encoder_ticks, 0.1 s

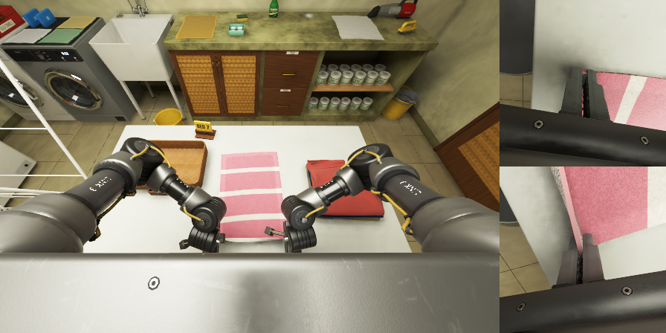R joints 57 14 -125 115 -65 -55 -79, 261 -147 23, 15 0 -99, 99 0 15, 3. L joints 60 9 -129 115 -66 -53 109, 257 132 26, 14 0 -99, 99 0 14, 4. Torso joints 908. Base. Head 0 58. Camera 119 0 789, 53 0 -85, 0 -100 0
2700,2210,624,3360,1306,1422,1154,3,2728,2146,579,3357,1300,1447,3285,4,908,0,0,2048,2047,2708

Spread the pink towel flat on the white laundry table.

2702,2215,626,3360,1311,1429,1145,15,2729,2151,582,3356,1306,1454,3275,15,908,0,0,2048,2048,2708
